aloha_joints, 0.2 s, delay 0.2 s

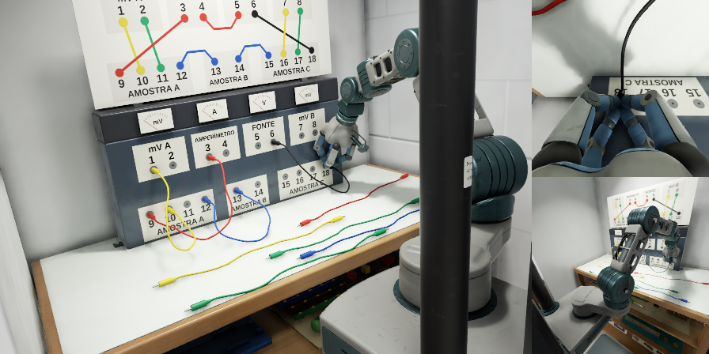R joints 74 -58 30 85 -10 32 -53, 668 -276 94, 55 -2 -84, 61 70 38, 3, tips 0 -13 157, 14 0 157, 0 9 155, -10 0 155. Torso joints 582. Base. Camera -341 549 441, 83 -49 -28, -53 -84 -10
[1.299, -1.010, 0.523, 1.491, -0.166, 0.558, -0.926, 0.02, 0.000, -0.013, 0.157, 0.014, 0.000, 0.157, 0.000, 0.009, 0.155, -0.010, 0.000, 0.155, 0.582, 0.000, 0.000, 0.000]

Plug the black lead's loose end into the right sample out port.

[1.299, -1.008, 0.523, 1.490, -0.167, 0.564, -0.926, 0.13, 0.000, -0.020, 0.157, 0.021, 0.000, 0.158, 0.000, 0.020, 0.158, -0.019, 0.000, 0.158, 0.582, 0.000, 0.000, 0.000]
